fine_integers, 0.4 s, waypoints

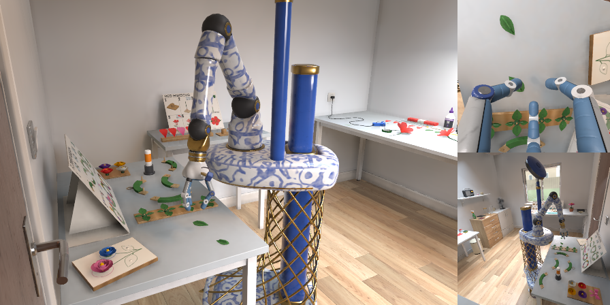R 221 320 93, 8 17 -98, 99 9 9, 45, tips 0 -31 147, 27 15 146, -27 15 147. Base. Camera 30 1330 595, 7 -95 -30, -100 -7 0
22117,32026,9349,-20676,-22708,-2788,4541,0,-3072,14662,2669,1521,14643,-2663,1524,14666,0,0,0

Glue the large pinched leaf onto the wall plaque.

21069,28903,7483,-19457,-24609,-181,4583,0,-3067,14663,2701,1528,14652,-2694,1534,14674,12,17,3
